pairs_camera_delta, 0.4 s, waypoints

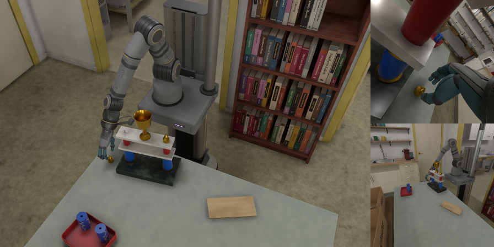R -313 122 1396, 0 69 73, -43 66 -62, 33, tips 12 17 104, 17 62 105, 3 63 105. Base. Camera 1954, 0 -69 -73

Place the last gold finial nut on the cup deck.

position x=+0 y=+29 z=+31 grip=-1 thumb thumb_x=+0 thumb_y=+0 thumb_z=+0
